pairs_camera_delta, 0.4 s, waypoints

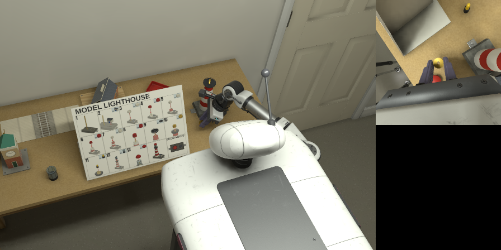R 61 -14 1879, -49 52 70, 3 -79 61, 25. Base. Camera 1548, 7 -60 -79

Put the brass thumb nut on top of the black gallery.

position x=+59 y=-99 z=-50 rotation rx=+0.0 ry=-0.3 rz=-0.4 grip=-11 | base forward=+0 left=+0 turn_left=+0.0
